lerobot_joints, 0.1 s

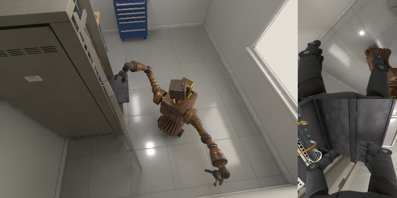R joints 31 134 80 111 -100 -152, 306 -641 1111, 38 -36 -85, -60 60 -53, 60, tips 0 -39 145, 23 39 147, 0 38 147, -23 39 147. L joints -44 140 16 -30 109 -131, 508 688 932, 0 0 -100, 0 -100 0, 126, tips 0 76 145, 23 -74 147, 0 -74 147, -23 -74 147. Torso joints 341. Camera 951 320 2438, -41 -34 -85, -62 79 -1
{"right_j1.pos": 31.5, "right_j2.pos": 134.3, "right_j3.pos": 80.3, "right_j4.pos": 111.4, "right_j5.pos": -100.4, "right_j6.pos": -151.9, "right_grip.pos": 47, "right_thumb_x.pos": 0.0, "right_thumb_y.pos": -39.3, "right_thumb_z.pos": 145.1, "right_index_x.pos": 23.0, "right_index_y.pos": 38.5, "right_index_z.pos": 147.0, "right_middle_x.pos": 0.0, "right_middle_y.pos": 38.2, "right_middle_z.pos": 146.8, "right_ring_x.pos": -23.0, "right_ring_y.pos": 38.8, "right_ring_z.pos": 147.0, "left_j1.pos": -44.2, "left_j2.pos": 139.6, "left_j3.pos": 16.1, "left_j4.pos": -29.5, "left_j5.pos": 109.3, "left_j6.pos": -131.5, "left_grip.pos": 100, "left_thumb_x.pos": 0.0, "left_thumb_y.pos": 75.7, "left_thumb_z.pos": 144.9, "left_index_x.pos": 23.0, "left_index_y.pos": -74.1, "left_index_z.pos": 146.5, "left_middle_x.pos": 0.0, "left_middle_y.pos": -74.1, "left_middle_z.pos": 146.5, "left_ring_x.pos": -23.0, "left_ring_y.pos": -74.1, "left_ring_z.pos": 146.5, "t1.pos": 340.6}

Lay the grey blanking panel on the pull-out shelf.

{"right_j1.pos": 31.6, "right_j2.pos": 134.6, "right_j3.pos": 80.2, "right_j4.pos": 111.7, "right_j5.pos": -100.4, "right_j6.pos": -152.0, "right_grip.pos": 58, "right_thumb_x.pos": 0.0, "right_thumb_y.pos": -46.5, "right_thumb_z.pos": 144.9, "right_index_x.pos": 23.0, "right_index_y.pos": 44.8, "right_index_z.pos": 146.9, "right_middle_x.pos": 0.0, "right_middle_y.pos": 44.3, "right_middle_z.pos": 146.7, "right_ring_x.pos": -23.0, "right_ring_y.pos": 44.6, "right_ring_z.pos": 146.9, "left_j1.pos": -44.2, "left_j2.pos": 139.6, "left_j3.pos": 16.1, "left_j4.pos": -29.5, "left_j5.pos": 109.3, "left_j6.pos": -131.4, "left_grip.pos": 100, "left_thumb_x.pos": 0.0, "left_thumb_y.pos": 75.7, "left_thumb_z.pos": 144.9, "left_index_x.pos": 23.0, "left_index_y.pos": -74.1, "left_index_z.pos": 146.5, "left_middle_x.pos": 0.0, "left_middle_y.pos": -74.1, "left_middle_z.pos": 146.5, "left_ring_x.pos": -23.0, "left_ring_y.pos": -74.1, "left_ring_z.pos": 146.5, "t1.pos": 340.5}
